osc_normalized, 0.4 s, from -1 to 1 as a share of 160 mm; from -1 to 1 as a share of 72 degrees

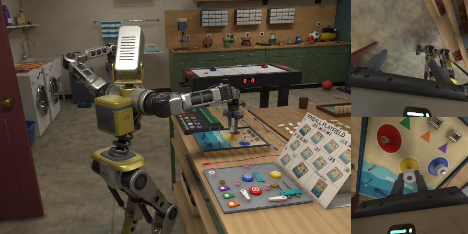R 561 -292 105, 0 0 -100, 0 -100 0, 29. L 294 448 359, 0 0 -100, 0 -100 0, 110. Base. Camera -912 -1145 748, 71 63 -32, 65 -76 -3

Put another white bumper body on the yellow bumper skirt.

[-0.001, 0.000, -0.185, 0.000, 0.000, 0.000, 0.58, 0.000, 0.000, 0.000, 0.000, 0.000, 0.000, -1.00, 0.000, 0.000, 0.000]
